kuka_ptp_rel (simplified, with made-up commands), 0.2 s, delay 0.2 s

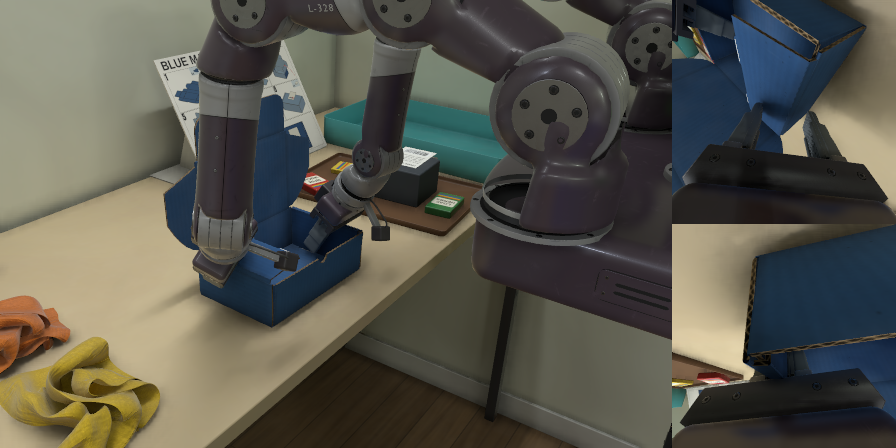R joints -13 56 35 83 21 -26 -6, 520 -113 25, 52 -3 -85, 4 100 -1, 13. L joints 8 59 25 89 -61 -46 65, 529 112 80, 50 -57 -65, 3 77 -64, 58. Torso joints 867. Base. Camera -97 792 586, 49 -76 -43, -83 -55 4

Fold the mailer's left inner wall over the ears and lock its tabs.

R: GRIP(0.2)
L: PTP_REL {A1 -2.85, A2 -1.53, A3 1.66, A4 -0.28, A5 7.54, A6 3.91, A7 -6.72}
